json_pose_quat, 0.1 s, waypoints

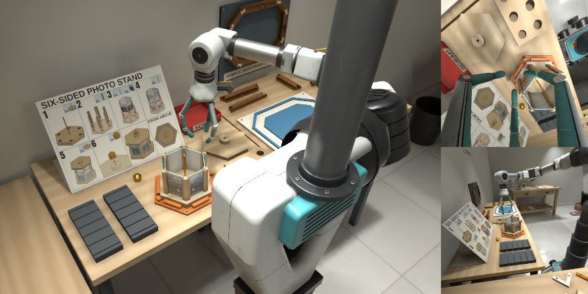R 585 -270 147, 1 4 -100, -46 89 3, 48, tips 0 -31 199, 26 15 200, -26 15 199. Camera -220 324 937, 59 -49 -64, -62 -78 3
{"arm": {"position": [0.585, -0.270, 0.147], "rotation": [0.011, -0.236, 0.971, 0.016], "gripper": 0.048, "thumb": [0.000, -0.031, 0.199], "index": [0.026, 0.015, 0.200], "middle": [-0.026, 0.015, 0.199]}}

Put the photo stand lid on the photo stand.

{"arm": {"position": [0.618, -0.360, 0.102], "rotation": [0.022, -0.237, 0.971, 0.018], "gripper": 0.049, "index": [0.027, 0.015, 0.199], "middle": [-0.027, 0.015, 0.199]}}
